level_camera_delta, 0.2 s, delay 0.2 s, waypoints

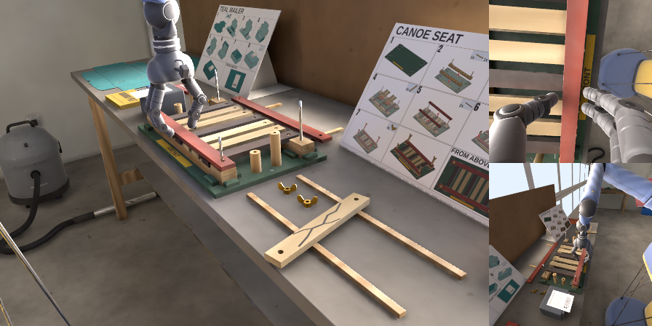R -189 355 985, 0 100 -2, -86 -1 -51, 42, tips 0 -33 177, 15 32 178, -15 32 178. Base. Camera 1244, -3 43 90, 100 8 0

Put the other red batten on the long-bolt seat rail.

R511462516500523500501t500500500i500500500m500501500 B500500500
